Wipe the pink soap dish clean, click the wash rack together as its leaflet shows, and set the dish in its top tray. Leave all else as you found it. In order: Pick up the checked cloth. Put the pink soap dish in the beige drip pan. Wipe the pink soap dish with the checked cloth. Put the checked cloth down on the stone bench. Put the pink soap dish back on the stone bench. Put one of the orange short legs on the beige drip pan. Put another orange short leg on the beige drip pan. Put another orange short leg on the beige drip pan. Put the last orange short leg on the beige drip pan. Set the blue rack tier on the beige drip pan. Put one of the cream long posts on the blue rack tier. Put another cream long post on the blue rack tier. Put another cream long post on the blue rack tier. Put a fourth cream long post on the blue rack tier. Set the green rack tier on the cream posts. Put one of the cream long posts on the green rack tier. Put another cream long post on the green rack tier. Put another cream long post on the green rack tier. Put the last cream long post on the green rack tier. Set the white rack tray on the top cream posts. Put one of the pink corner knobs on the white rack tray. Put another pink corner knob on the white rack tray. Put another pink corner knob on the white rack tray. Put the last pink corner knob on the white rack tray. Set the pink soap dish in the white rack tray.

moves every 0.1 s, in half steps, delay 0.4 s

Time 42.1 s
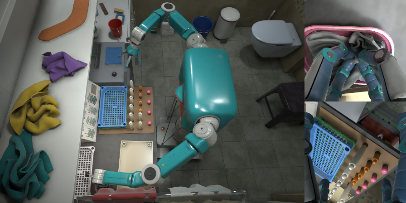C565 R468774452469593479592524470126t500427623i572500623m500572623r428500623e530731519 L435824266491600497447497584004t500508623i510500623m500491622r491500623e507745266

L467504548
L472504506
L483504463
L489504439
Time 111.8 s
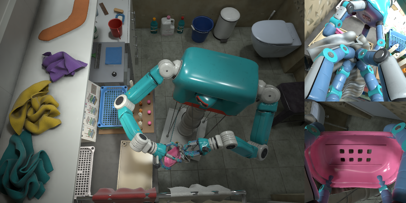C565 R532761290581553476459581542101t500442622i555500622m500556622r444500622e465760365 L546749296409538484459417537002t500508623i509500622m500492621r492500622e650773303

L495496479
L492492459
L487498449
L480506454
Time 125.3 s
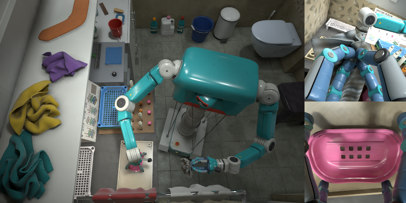C565 R480823296500600500421500439126t500427622i573500622m500573622r426500623e466762366 L558769281400503499497408540002t500508623i509500622m500493620r492500622e672787316

R500498500500404500500e499492499
R500498500500440500500
R500498503500478500500
hold
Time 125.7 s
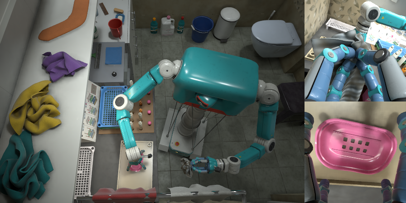C565 R481817296500600500444500417126t500427623i573500623m500573623r427500623e464758365 L558769281400503499497408540002t500508623i509500622m500493620r492500622e672787316

hold
hold
R499508499499500501500
R498520496
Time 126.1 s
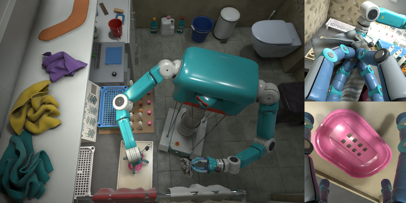C565 R481817295500600500487500401126t500427623i573500623m500573623r427500623e464757365 L558769281400503499497408540002t500508623i509500622m500493620r492500622e672787316

R500526497
R500526500
R501524501
R501520501
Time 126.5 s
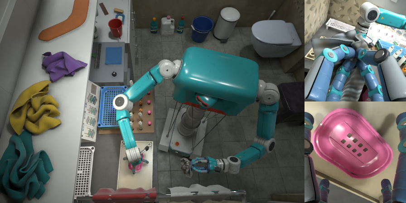C565 R480819295500600500487500401126t500427623i573500623m500573623r427500623e464757365 L558769281400503499497408540002t500508623i509500622m500493620r492500622e672787316

hold
hold
R501498501
Rt500501500
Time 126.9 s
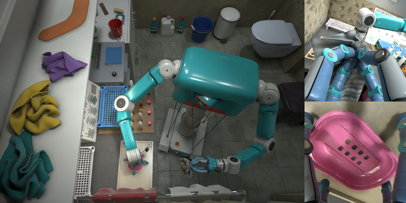C565 R480824295500600500487500401126t500427623i573500623m500573623r427500623e466760364 L558769281400503499497408540002t500508623i509500622m500493620r492500622e672787316

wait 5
R501498501i495500500r505500500
R501500501
Rr504500500
Ri497500499r504500499
Ri496500499r504500499
Ri496500500r504500500
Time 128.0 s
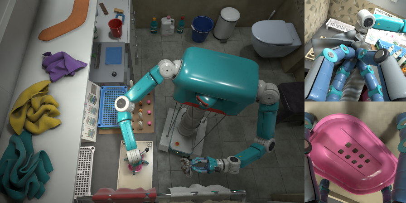C565 R480826295500600500487500401126t500427623i572500623m500573623r428500623e466760364 L558769281400503499497408540002t500508623i509500622m500493620r492500622e672787316

Ri495500500r505500500
Ri495500500r506500500
Ri495500500
Ri495500500r505500500
Ri495500500r506500500
Ri495500500r506500500
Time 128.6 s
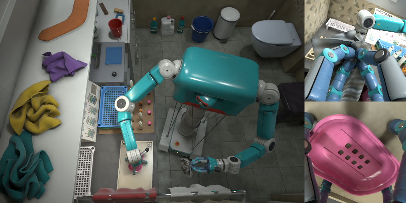C565 R480826295500600500487500401126t500427623i563500623m500573623r437500623e466760364 L558769281400503499497408540002t500508623i509500622m500493620r492500622e672787316

Ri495500500r506500500
Ri495500500r506500500
Ri495500500r506500500
Ri495500500r505500500
Ri495500500r505500500
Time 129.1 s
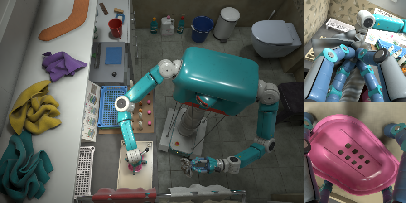C565 R480826295500600500487500401126t500427623i555500623m500573623r446500623e466760364 L558769281400503499497408540002t500508623i509500622m500493620r492500622e672787316

Ri495500500r505500500
Ri495500500r501500500
Ri495500500
Ri495500500
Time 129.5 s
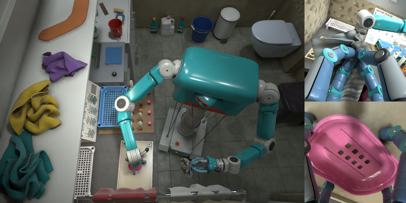C565 R480826295500600500487500401126t500427623i550500623m500573623r453500623e466760364 L558769281400503499497408540002t500508623i509500622m500493620r492500622e672787316

Ri495500500
Rt500506502i495500500m500493503r506500500
Rt500513503i487500498m500483505r516500498
Rt500519504i478500495m500473506r524500496
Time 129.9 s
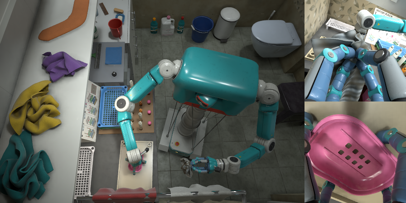C565 R480826295500600500487500401126t500426623i544500623m500574623r454500623e466760364 L558769281400503499497408540002t500508623i509500622m500493620r492500622e672787316

Rt500518504i477500494m500472505r525500495
Ri477500494m500474505
Rm500476505
Rt500517504
R500492500
R500468500 L500492506499500499500
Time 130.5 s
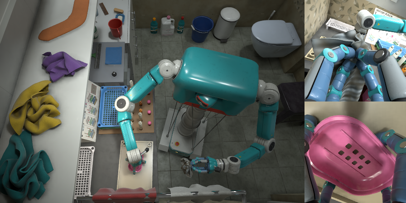C565 R480826295500600500487500401125t500430623i541500623m500569624r456500623e466760364 L558769281400503499497408540002t500508623i509500622m500493620r492500622e672787316

R504440501 L502488510498498496500
R517422502498504490500 L500484514500498494500
R531412502498508479500 L499484516500498492500
R542414499496510472500 L499480518501496490500
R551420498495512470500 L501476520500494489500e511478480
R554424498496514469500 L501476523500494489500e505480483
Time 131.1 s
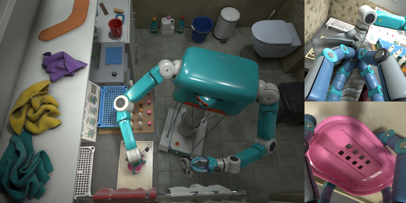C565 R480822295500600500487499401125t500430623i541500623m500569624r456500623e465758364 L558769282400504499496408540002t500508623i509500622m500493620r492500622e673786315

R552424500495514468500 L501476523500496489500e497488489
R554424498495512468500m499478505 L499474521500496489500
R554428498495512468500e501506501 L499474521500494489500
R554434498496512466500 L501474523501494487500
